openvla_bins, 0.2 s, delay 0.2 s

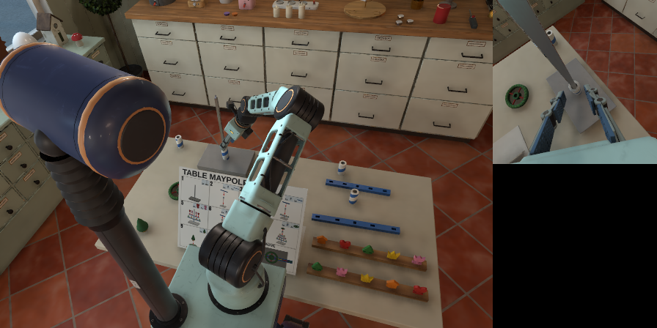R -74 -87 1381, -34 37 87, 63 -59 50, 46. Base. Camera 1065, -8 -69 -72

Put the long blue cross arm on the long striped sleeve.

158 145 115 129 122 125 84 128 128 128
